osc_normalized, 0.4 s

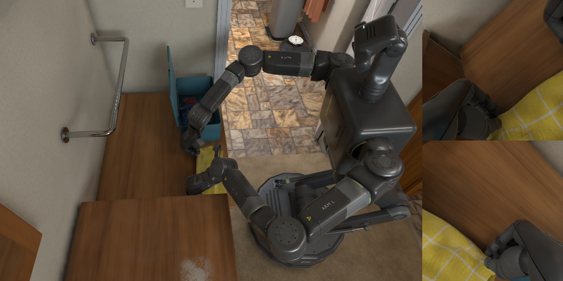R 581 -50 28, -41 -5 -91, 91 10 -41, 0, tips 15 40 124, 21 52 126, 4 49 125, -12 48 121, -27 49 109. L 571 134 30, -7 -1 -100, -100 -5 7, 0, tips 14 -37 125, 22 -51 126, 3 -49 126, -13 -47 122, -28 -49 109. Base. Camera 544 628 1021, -2 -60 -80, -100 -1 3

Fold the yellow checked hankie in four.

[0.000, 0.000, 0.000, 0.000, 0.000, 0.000, 0.49, -0.011, -0.192, 0.048, 0.001, 0.170, 0.023, -0.001, 0.112, 0.014, 0.007, 0.091, -0.005, 0.006, 0.082, -0.001, 0.000, 0.000, 0.000, 0.000, 0.000, 0.000, 1.00, 0.000, 0.000, 0.000, 0.000, 0.000, 0.000, 0.000, 0.000, 0.000, 0.000, 0.000, 0.000, 0.000, 0.000, 0.000, 0.000, 0.000, 0.000]
